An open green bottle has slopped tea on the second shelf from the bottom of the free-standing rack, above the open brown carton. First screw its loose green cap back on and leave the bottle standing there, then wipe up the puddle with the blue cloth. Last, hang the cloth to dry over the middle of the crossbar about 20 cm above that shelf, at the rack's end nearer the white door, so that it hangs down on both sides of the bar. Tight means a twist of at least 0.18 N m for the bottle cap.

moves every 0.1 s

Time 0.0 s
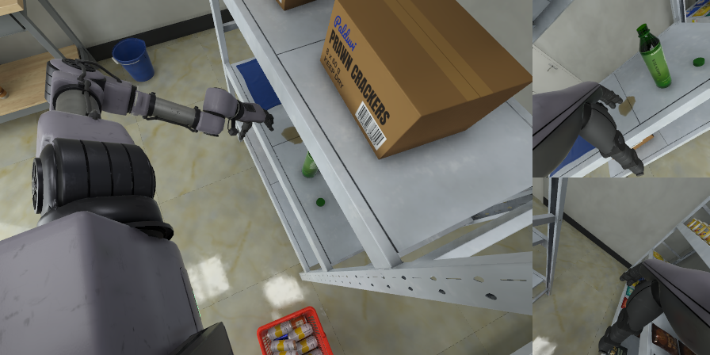C568 R639653181500600500592500539096t515488623i526605624m505606625r484606622l460602603e543633155 L489687372500600500408500461096t515512623i526395624m505394625r484394622l460398603e400596341 E566568

hold
Rm500498500
Rm500481499r501490501l500498501
Rm500456485r504458494l505476507
Rm500446462r505437467l511447495
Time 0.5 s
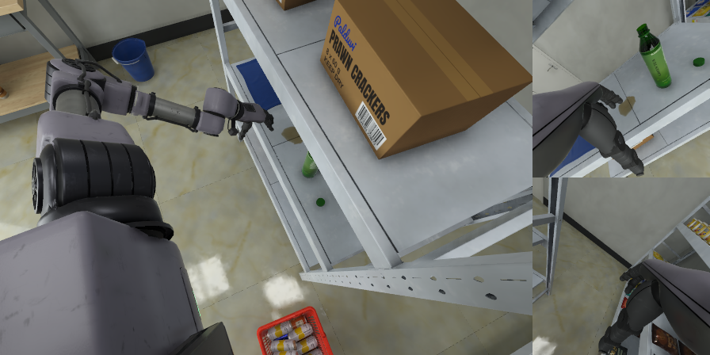C568 R639653181500600500592500539085t515488623i526605624m505571616r487575620l464586609e543633155 L489687372500600500408500461096t515512623i526395624m505394625r484394622l460398603e400596341 E566568

Ri500499500m500460457r503451447l512441467
Rm500484470r501479455l507464454
Rm500496488l501491467
Ri500501500m500499494r500500493l499502486
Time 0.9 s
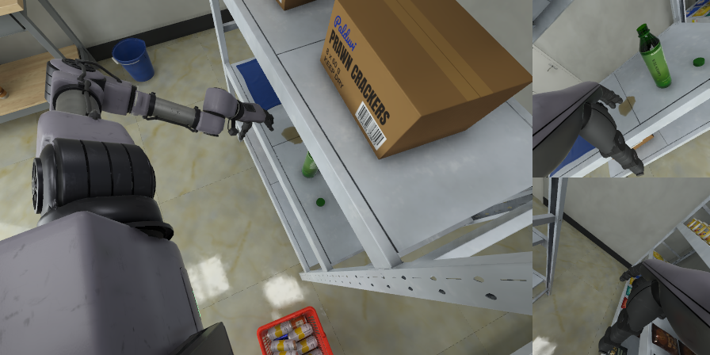C568 R639653181500600500592500539071t515488623i526604624m505544578r489539568l473537564e543633155 L489687372500600500408500461096t515512623i526395624m505394625r484394622l460398603e400596341 E566568

Ri500499501m500500496l500501494
R499501499500501498500t500503501i499492501m500500497 L503499494498500499500
R498503498499501496500t500507501i499488501 L508498486495499497500
R495505497498502493500t500510501i499488500 L515495473490498494500
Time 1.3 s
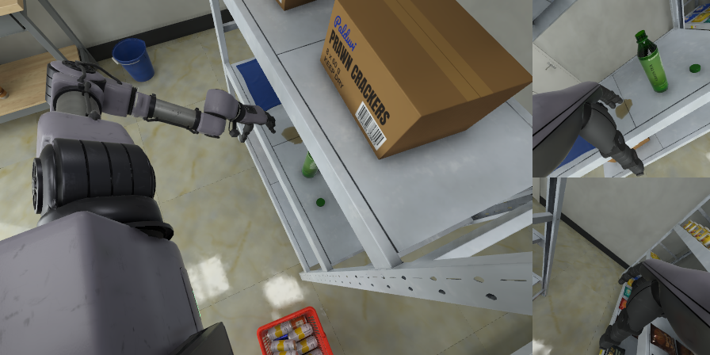C568 R638653181504600499592497538060t515493624i525594626m505543575r489540566l473538560e541634155 L491686368503600495409501460096t515512623i526395624m505394625r484394622l460398603e400597340 E566568

R491506496497503488500t500511501i499490500 L523492459485497491500
R485506494496503484500t500510500i500495500 L527488448482497489500
R479506491496503481500t500510500i500495500 L526485445480497489500
R474504490495502479500t500509501i499489500m500500499r500501499l500500499 L527482444479497488500
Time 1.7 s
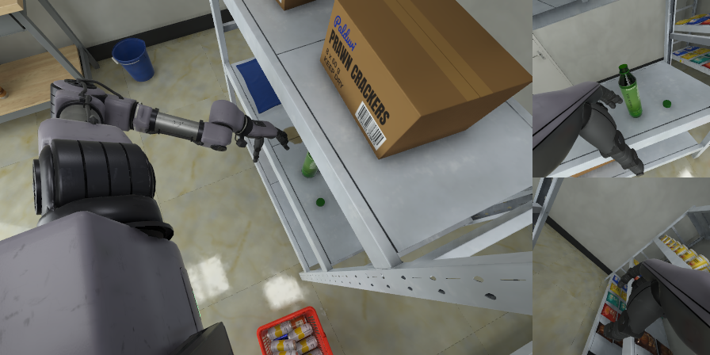C568 R632655178528596492591476535043t515506625i524586626m505543575r489540566l473538560e527641150 L503680345519593469411503455096t515512623i526395624m505394625r484394622l460398603e398604335 E566568

R468503489495501478500t500499500i500499500r500501500 L526481444478497488500
R465500489494499479500t500500499i500501500 L525479443477497488500
R465498490493497481500t500500499 L522477445477497488500
R465497492492494483500i500501500m500500501l500500501 L522475445477497488500
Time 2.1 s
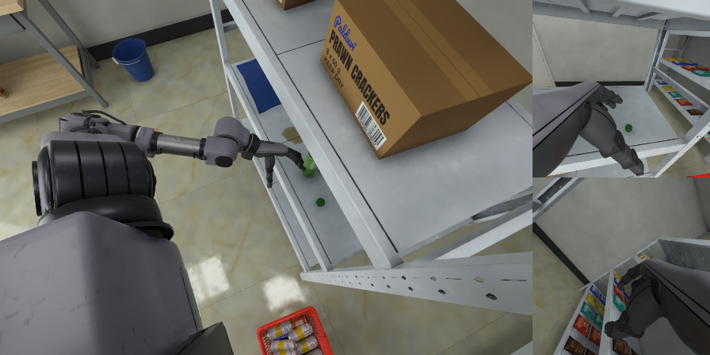C568 R618654173555582485579454540041t515508624i524584626m505543574r489541566l473538559e503645140 L514670319537573442414503450096t515512623i526395624m505394625r484394622l460398603e396616324 E566568

R463497494490492484500 L521473444476497487500
R465497497489490486500 L519472443474497487500
R468497502489488489500 L518471445473497487500
R474497505490487491500 L517470447473498488500
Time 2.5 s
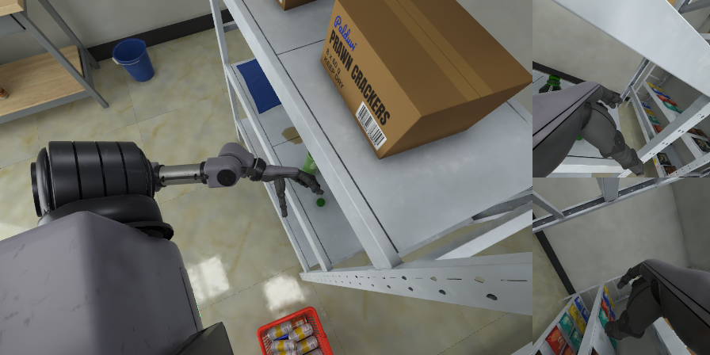C568 R604652173572567482562449559041t515508624i524584626m505543575r489541566l473538560e486640129 L523656294551538422416499445096t515512623i526395624m505394625r484394622l460398603e398631302 E566568

R480496507492488493500 L515469449474498488500
R486497508494490495500 L511473459478499490500
R491498506496493497500 L507481472484500493500
R495500505497495499500 L504488485490500496500
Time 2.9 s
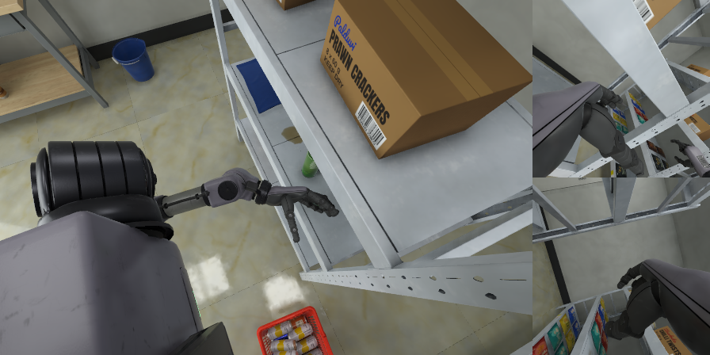C568 R599651176578560486550451571041t515508624i524584626m505543575r489541566l473538560e482634122 L528644278555507417417494445096t515512623i526395624m505394625r484394622l460398603e403639279 E566568

hold
L500500500
L500501501500500500500
hold
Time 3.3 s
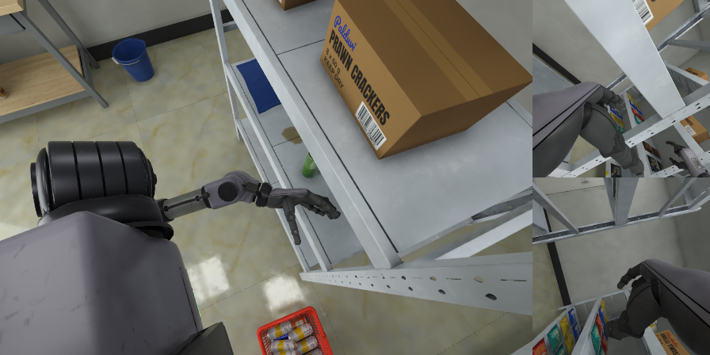C568 R598651176579560487550451572041t515508624i524584626m505543575r489541566l473538560e481634121 L528644277555505417417493445096t515512623i526395624m505394625r484394622l460398603e403640276 E566568

L500500500
R499498502500499499500 L500500500
R496492507498495496500
R489485517495488493500
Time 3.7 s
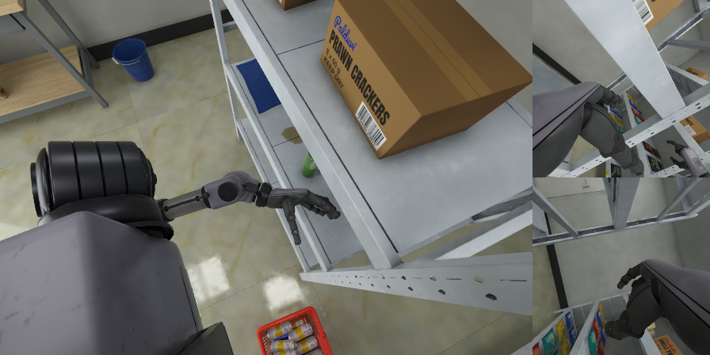C568 R597648179582557490544451576041t515508624i524584626m505543575r489541566l473538560e482633120 L528644277555505417417493445096t515512623i526395624m505394625r484394622l460398603e403640276 E566568

R480481528491479491500e505483479
R468482538488472490500e509476473
R455489543485466491500
R444502542482463495500
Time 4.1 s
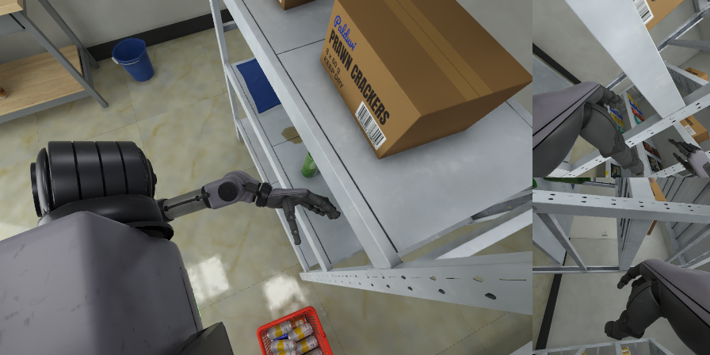C568 R581642196587546517500465594041t515508624i524585626m505543575r489541566l473538560e484624110 L528644277555505417417493445096t515512623i526395624m505394625r484394622l460398603e403640276 E566568

R438513535480464498500
R443519522480468500500
R452520511483474502500
R466516504487482503500
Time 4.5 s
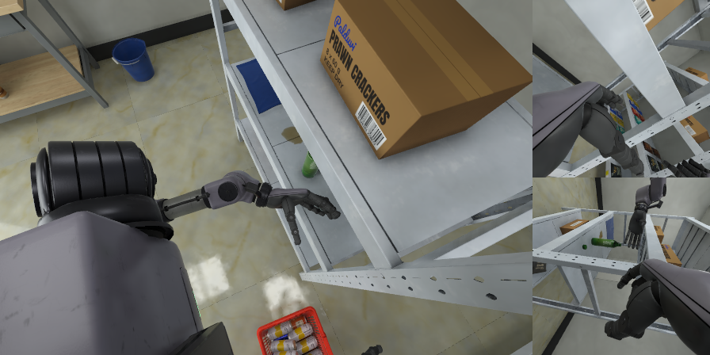C568 R558650205576553538461491592041t515508624i524585626m505543575r489541566l473538560e489612101 L528644277555505417417493445096t515512623i526395624m505394625r484394622l460398603e403640276 E566568

R483509501493491502500
hold
hold
hold
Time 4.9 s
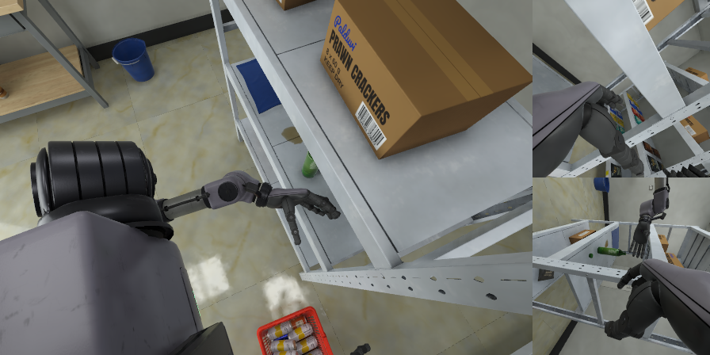C568 R556651205573556539457494590041t515508624i524585626m505543575r489541566l473538560e491610099 L528644277555505417417493445096t515512623i526395624m505394625r484394622l460398603e403640276 E566568

hold
R500503500e499503500 L500502500
R500507500e499507500 L500506500e500506500
R500511500e500511500 L500511500e500511500
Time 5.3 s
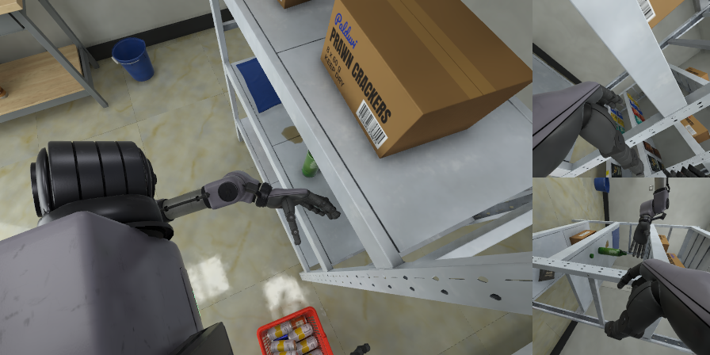C568 R556652205573556539457494590041t515508624i524585626m505543575r489541566l473538560e491610099 L528644277555505417417493445096t515512623i526395624m505394625r484394622l460398603e403639276 E566568

R500515500e501515499 L500515500e500516500
R500519500e500519500 L500520500e500520500
R500523500e496524502 L500523500e500521501
R500527500e491529506 L500526500e500520501
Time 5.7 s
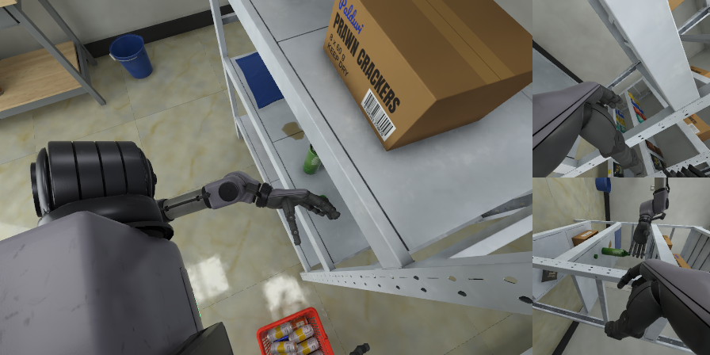C568 R556652205573556539457494590041t515508624i524585626m505543575r489541566l473538560e490610100 L528645277555505417417493445096t515512623i526395624m505394625r484394622l460398603e403639276 E566568

R500524500e495526503 L500524500e500520501
R500520500e500520500 L500520500e500520500
R500520499e501519499 L500520500e500520500
R500521500e500521500 L500521500e500521500
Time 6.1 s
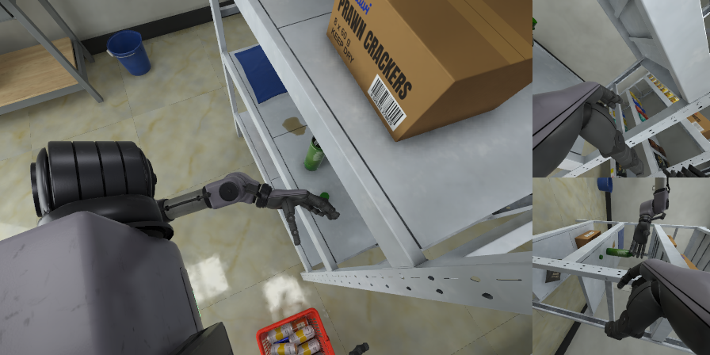C568 R556653205573556539457494590041t515508624i524585626m505543575r489541566l473538560e488612101 L528646277555505417417493445096t515512623i526395624m505394625r484394622l460398603e403639276 E566568

R500519500e502519499 L500519500e500520500
R500520500e500520500 L500520500e500520500
R500520500e500520500 L500520500e500520500
R500519500e501519499 L499519500e500520500
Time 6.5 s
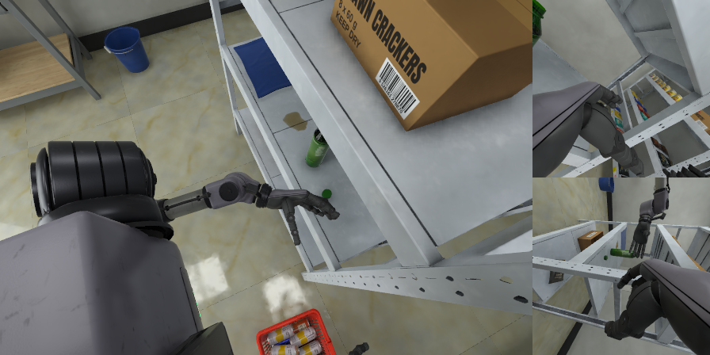C568 R556653205573556539457494590041t515508624i524585626m505543575r489541566l473538560e489612101 L528646277555505417417493445096t515512623i526395624m505394625r484394622l460398603e403639276 E566568

R500520500e500520500 L500520500e500520500
R500520500e500520500 L500520500e500520500
R500520500e501519499 L500519500e500521500
R500520500e501520499 L500520500e500521500
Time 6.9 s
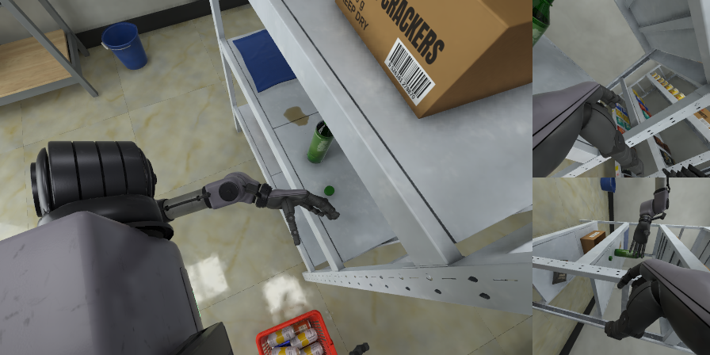C568 R556653205573556539457494590041t515508624i524585626m505543575r489541566l473538560e489612101 L528645277555505417417493445096t515512623i526395624m505394625r484394622l460398603e403639276 E566568

R500521500e499521500 L500521500e500521500
R500521500e499521501 L500521500e500521500
R500520500e501519499 L500520500e500521500
R500518500e502518499 L500519500e500520500
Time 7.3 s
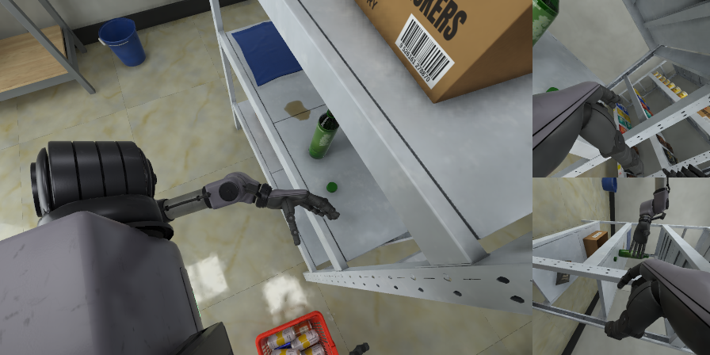C568 R556653205573556539457494590041t515508624i524585626m505543575r489541566l473538560e489612101 L528645277555505417417493445096t515512623i526395624m505394625r484394622l460398603e403639276 E566568

R500521500e499521500 L500521500e500520500
R500521500e500520500 L500520500e500521500
R500520500e500520500 L500520500e500520500
R500520500e500520500 L501520500e500520500
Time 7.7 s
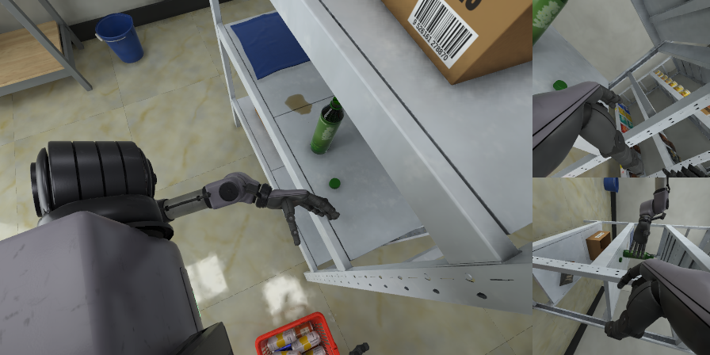C568 R556653205573556539457494590041t515508624i524585626m505543575r489541566l473538560e489612101 L528646277555505417417493445096t515512623i526395624m505394625r484394622l460398603e403639276 E566568

R500519500e501519500 L500519500e500520501
R500520500e502519499 L500520500e500521500
R500517500e505516496 L500517500e500521500
R500513500e509510494 L500513500e500519500
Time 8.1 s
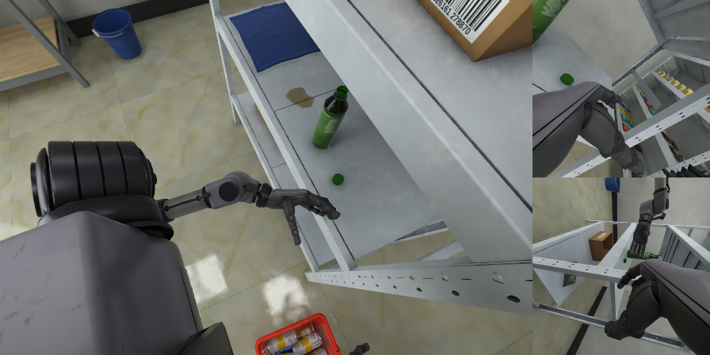C568 R556652205573556539457494590041t515508624i524585626m505543575r489541566l473538560e490611100 L528644277555505417417493445096t515512623i526395624m505394625r484394622l460398603e403639276 E566568

R500508500e506506496 L500508500e500512500
hold
R500501500
hold
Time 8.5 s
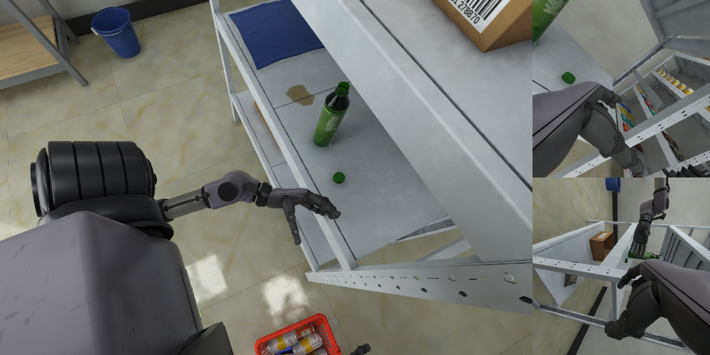C568 R556651205573556539457494590041t515508624i524585626m505543575r489541566l473538560e491610099 L528643277555505417417493445096t515512623i526395624m505394625r484394622l460398603e403640276 E566568

hold
hold
L500501500 B500502500
B498507500
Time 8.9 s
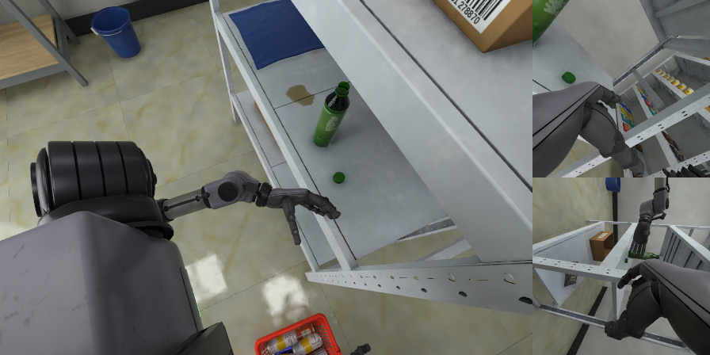C568 R556651205573556539457494590041t515508624i524585626m505543575r489541566l473538560e491610099 L528644277555505417417493445096t515512623i526395624m505394625r484394622l460398603e403640276 E566568

B496515500
B494525500
B493534500
B491542500
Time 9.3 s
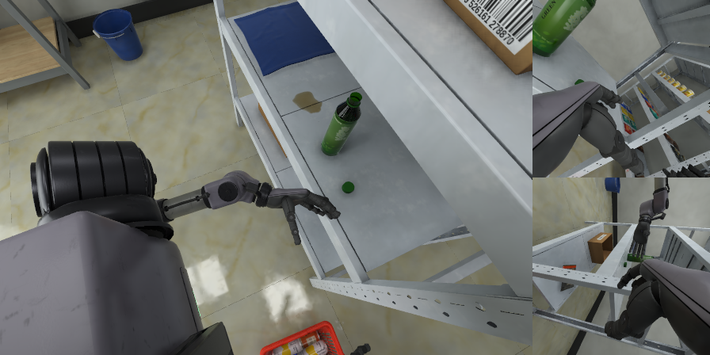C568 R556651205573556539457494590041t515508624i524585626m505543575r489541566l473538560e493610097 L528644277555505417417493445096t515512623i526395624m505394625r484394622l460398603e405640275 E566568

B489548500
B487553500
B486559501
B485564501
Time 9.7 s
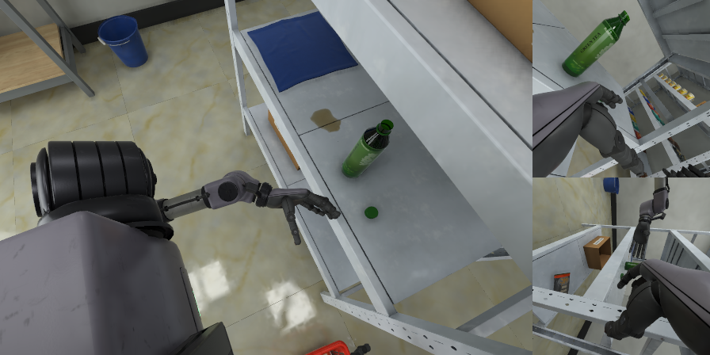C568 R556651205573556539457494590041t515508624i524585626m505543575r489541566l473538560e493610097 L528644277555505417417493445096t515512623i526395624m505394625r484394622l460398603e405640274 E566568

B485566500
B485568500
B485568500
B485566500
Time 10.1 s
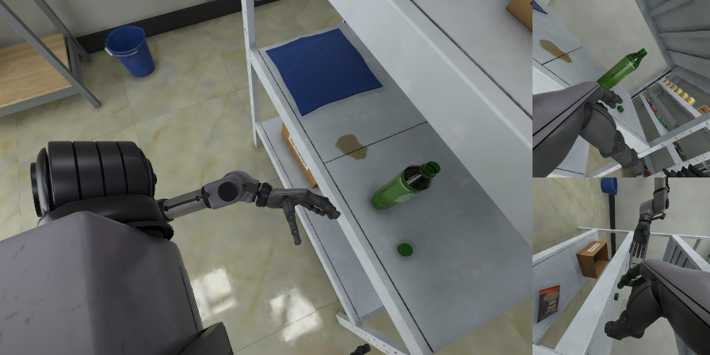C568 R556651205573556539457494590041t515508624i524585626m505543575r489541566l473538560e494610096 L528644278555505417417493445096t515512623i526395624m505394625r484394622l460398603e405640273 E566568

B485564500
B485562501
B487558501
B488552500
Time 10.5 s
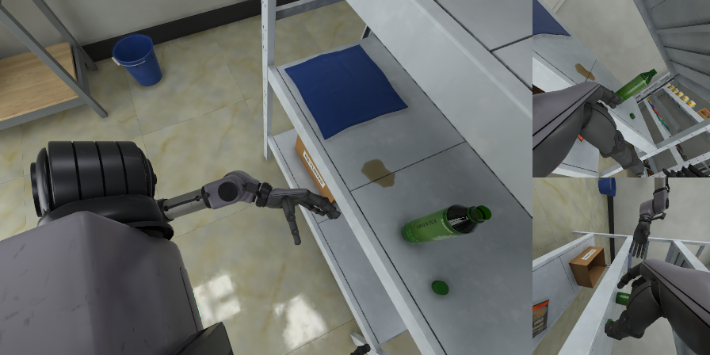C568 R556651205573556539457494590041t515508624i524585626m505543575r489541566l473538560e493610097 L528644278555505417417493445096t515512623i526395624m505394625r484394622l460398603e405640274 E566568

B489546500
B491539500
B493532500
B495524500
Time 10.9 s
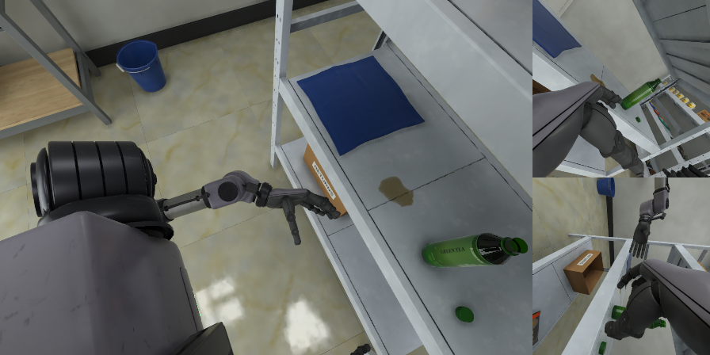C568 R556651205573556539457494590041t515508624i524585626m505543575r489541566l473538560e492610098 L528644278555505417417493445096t515512623i526395624m505394625r484394622l460398603e404640275 E566568

B497515500
B498506500
hold
hold
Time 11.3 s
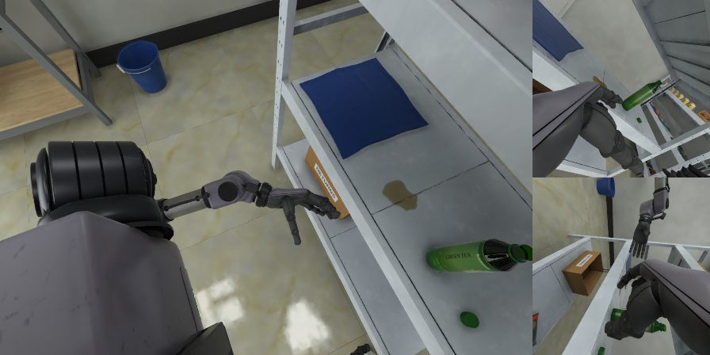C568 R556651205573556539457494590041t515508624i524585626m505543575r489541566l473538560e491610099 L528644277555505417417493445096t515512623i526395624m505394625r484394622l460398603e403640277 E566568

hold
hold
hold
hold
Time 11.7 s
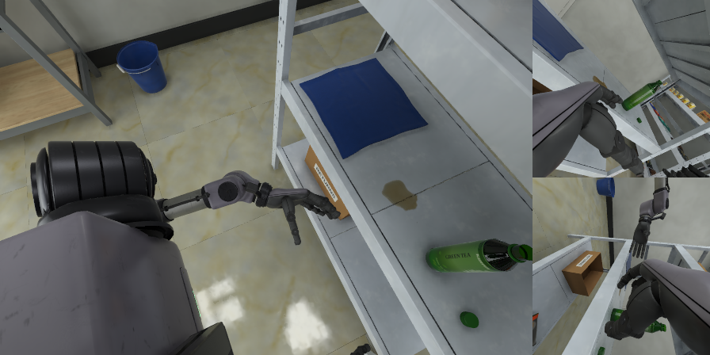C568 R556651205573556539457494590041t515508624i524585626m505543575r489541566l473538560e491610099 L528644278555505417417493445096t515512623i526395624m505394625r484394622l460398603e403640276 E566568

E499500
E486496
E461488
E428478
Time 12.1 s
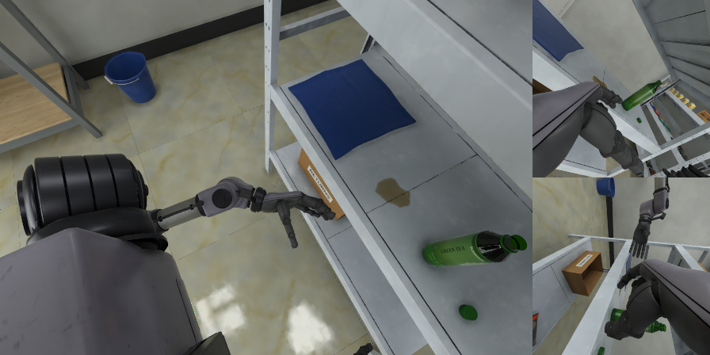C566 R558652210569556546449494586041t515508624i524585626m505543575r489541566l473538560e504611099 L524644280562505422422493437096t515512623i526395624m505394625r484394622l460398603e400640267 E561566

E396469
E371461
E356457
E354457
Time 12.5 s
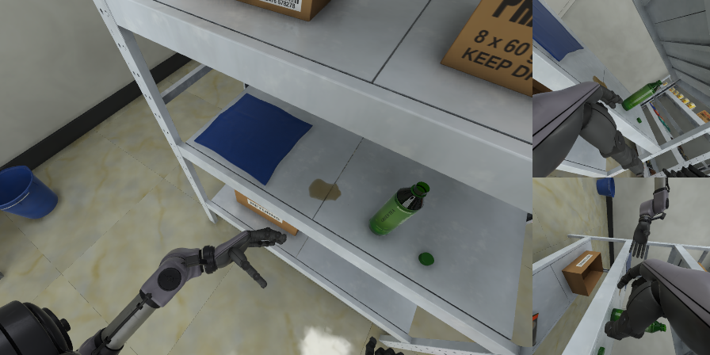C557 R563654243535556575412494546041t515508624i524585626m505543575r489541566l473538560e574613119 L497647284594505466466493406096t515512623i526395624m505394625r484394622l460398603e398643209 E530557

E365460
E387466
E419475
E454486
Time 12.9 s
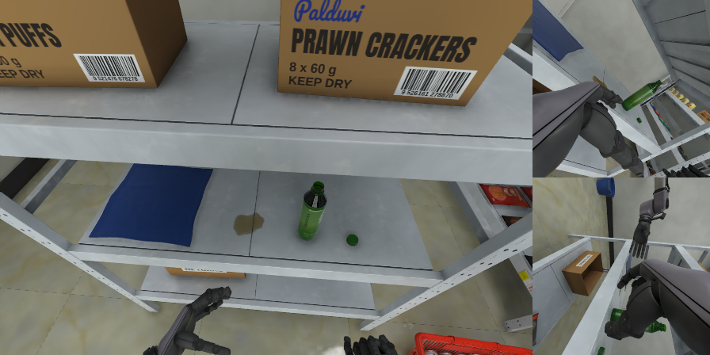C549 R551657269497556583400494501041t515508624i524585626m505543575r489541566l473538560e617616165 L474649276599505512513493401096t515512623i526395624m505394625r484394622l460398603e420645164 E503549

hold
hold
hold
hold
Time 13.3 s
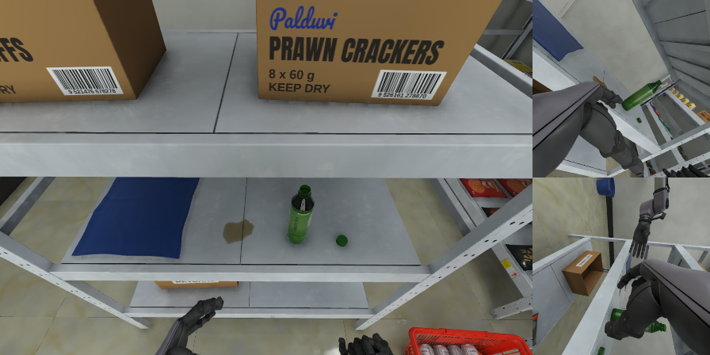C548 R550657271494556583400494497041t515508624i524585626m505543575r489541566l473538560e620616170 L472650275598505517517493402096t515512623i526395624m505394625r484394622l460398603e423646161 E500548

hold
hold
R501501506500501500500t500502500i500498500 L503499509500502500500
R501501514t500504500i500496500m500500499 L507497520500504500500
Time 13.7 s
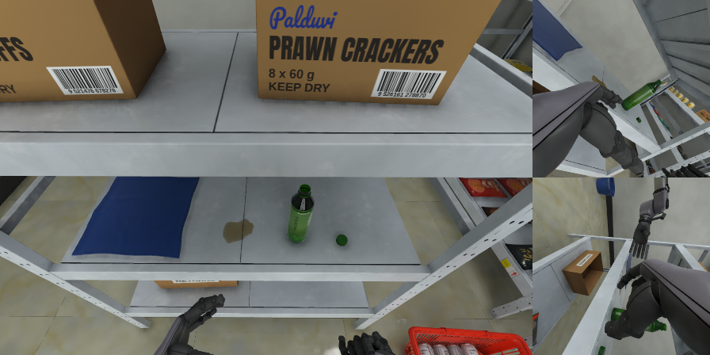C548 R550657273494556583400494498039t515509624i524583626m505543575r489541566l473538560e620617170 L473649277599505515515493401096t515512623i526395624m505394625r484394622l460398603e423647163 E500548

R502501526501502501500t501517499i499484498m500500497r500500498l500500498 L513495536501507499500
R504503534501504502500t500501500i500499500m500500499r500499500l500500499 L517494547502510499500
R504503540502505502500m500500501 L519492554501512499500
R504503543502505501500r500500501l500500501 L520492556501512499500
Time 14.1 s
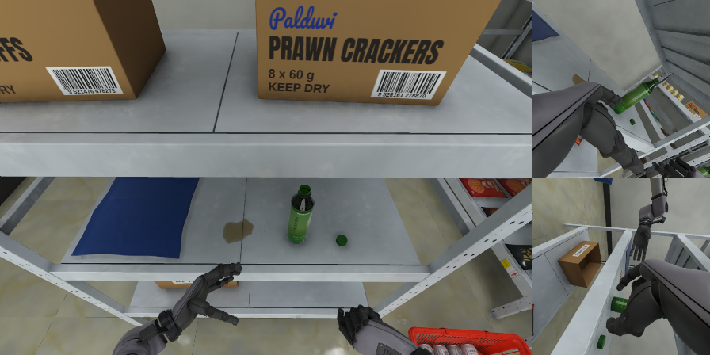C548 R551658288498554584400491503034t515512624i524580626m505543574r489540566l473538559e611630176 L481646297600503499499494400096t515512623i526395624m505394625r484394622l460398603e432656187 E500548

R504503543501504501500 L520492556501512499500
R504504542501504502500i500501500 L520492556501512500500
R504504542501505502500 L521492556502512500500
R504503542501505502500 L520493556502511500500
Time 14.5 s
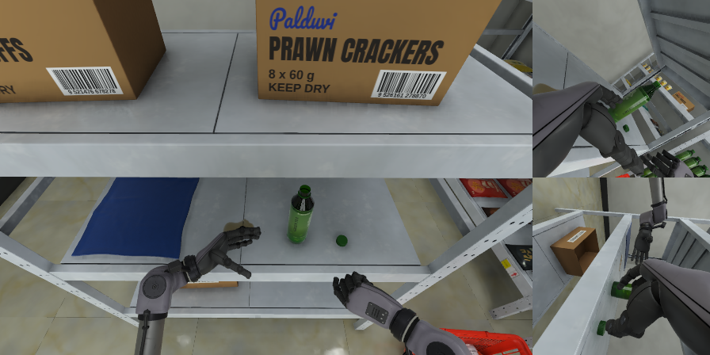C548 R553660307502552585401489510037t515510624i524582626m505544574r489540566l473538560e600643188 L490643320598501481481497402096t515512623i526395624m505394625r484394622l460398603e439656220 E500548

R505504543502505502500 L521493557501511499500
R505504542502505501500 L521493556501511499500
R503503537501504501500 L519493551501510500500
R503502531501503501500 L516494544501509501500
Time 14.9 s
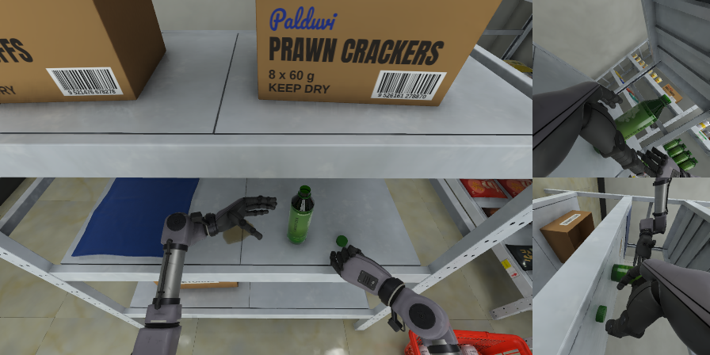C548 R555661324507550586402486516037t515510624i524582626m505544574r489540566l473538560e590650202 L499640342594500465465499406096t515512623i526395624m505394625r484394622l460398603e443642251 E500548

R503502524501503501500 L513497536501507501500
R502502519500503501500 L511497529501505500500
R501501512 L506498517500503500500
L502500507500501501500
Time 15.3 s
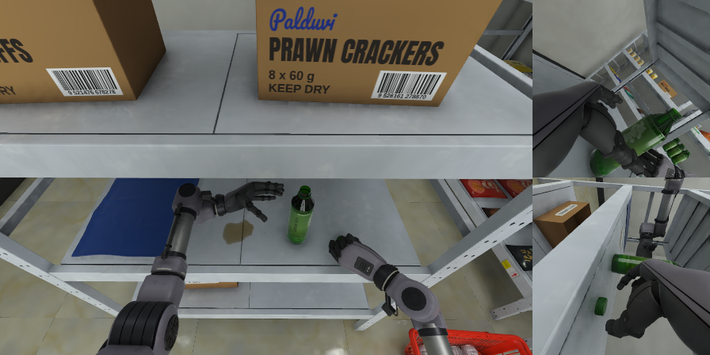C548 R556662332509550586403485519037t515510624i524582626m505544574r489540566l473538560e586651210 L502638352590499457457500410096t515512623i526395624m505394625r484394622l460398603e445623271 E500548

hold
L500501499
R500500500
hold
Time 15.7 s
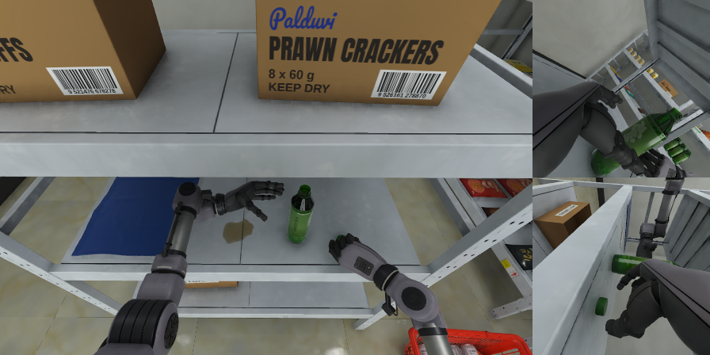C548 R556662331509550586403485519037t515510624i524582626m505544574r489540566l473538560e586651210 L502638353591500458458500409096t515512623i526395624m505394625r484394622l460398603e445622271 E500548

hold
R500502503t500502500i500498500 L508501496t500499501i500501501m500502500r500502500l500501501
R501505506t500501500i500499500 L516500492t500496501i500505501m500505500r500505500l501503502
R502506508t500511500i499490499m500500499r500500499l500500499 L523500489m500505500
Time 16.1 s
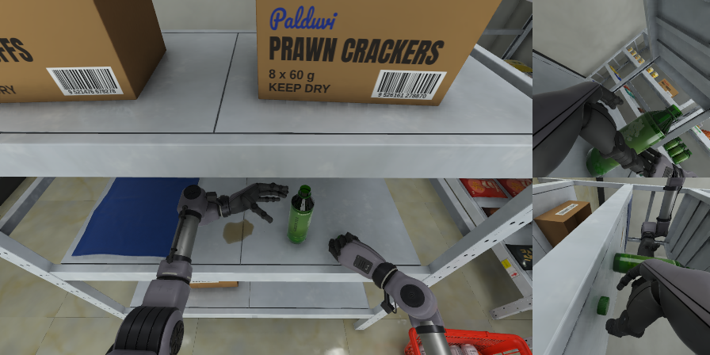C548 R557664333509550586403485519035t515512624i524580626m505544574r489540566l473538560e585651211 L507638350591500458458500409096t515509624i525400626m505397625r484397622l461400604e447625269 E500548

R501506509t500501500i500499500m500501500r500499500l500499500 L526500487t500497501i500501500m500500501r500504500l501503501
R500507509t500502500i500497500m500500501r500499500l500499500 L528500487t500490502i500499500m500501500r500502500
R500508508t500498500i500502500m500500501r500500501 L528500487t500498500i501494498
R501507506l500501500 L527500488i500497499m500499500
